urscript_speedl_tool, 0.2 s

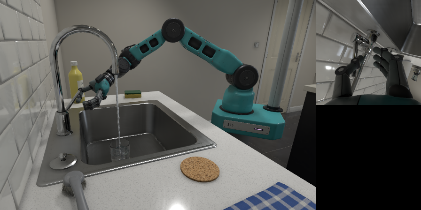R -279 222 683, -50 47 -73, 85 41 -32, 20, tips 0 -17 121, 19 17 123, 0 17 123, -19 17 123. Camera 1226, 0 32 95, 100 -2 0

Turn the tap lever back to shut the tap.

speedl(in_tool([-0.058, -0.090, 0.038, 0.00, 0.00, 0.00]), a=5)
rq_move(203)
set_thumb([0.000, 0.000, 0.000])
set_index([0.000, 0.000, 0.000])
set_middle([0.000, 0.000, 0.000])
set_ring([0.000, 0.000, 0.000])
